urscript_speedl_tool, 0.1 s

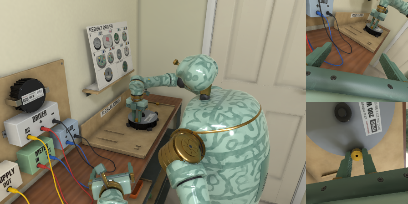R -73 598 1116, 0 100 0, 91 0 -42, 24. L -125 530 618, -16 19 97, 98 -10 18, 110. Base. Camera 677, 1 40 92, 100 -3 0

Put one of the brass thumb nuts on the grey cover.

speedl(in_tool([0.000, 0.000, 0.000, 0.00, 0.01, 1.94]), a=5) # right
rq_move(228) # right
speedl(in_tool([0.000, 0.000, 0.000, 0.00, 0.00, 0.00]), a=5) # left
rq_move(0) # left
set_base([0.000, 0.000, 0.00])
